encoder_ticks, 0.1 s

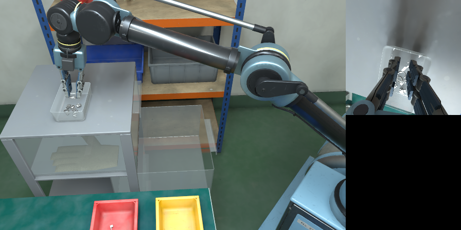R joints 64 55 79 3 80 -109, 697 -883 930, 10 -13 -99, -70 70 -16, 22. Camera 1043 -136 1513, -54 -49 -68, -67 75 -1
2778,2679,2945,2077,2962,807,22

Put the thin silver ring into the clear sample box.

2778,2678,2967,2077,2961,802,12
